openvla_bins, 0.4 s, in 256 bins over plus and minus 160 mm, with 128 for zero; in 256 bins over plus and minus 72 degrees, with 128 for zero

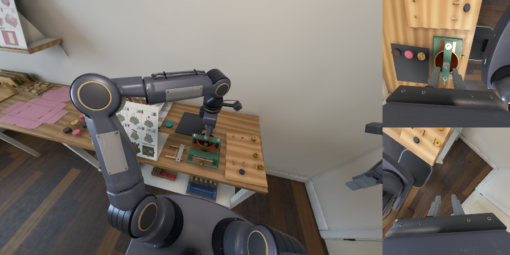R 469 155 361, 0 65 76, 90 -33 28, 26. L 78 7 567, 0 64 76, -24 74 -63, 30. Base. Camera 658, 0 -65 -76

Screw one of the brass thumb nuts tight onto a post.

128 128 128 128 128 128 61 163 132 128 128 113 112 90 128 128 128
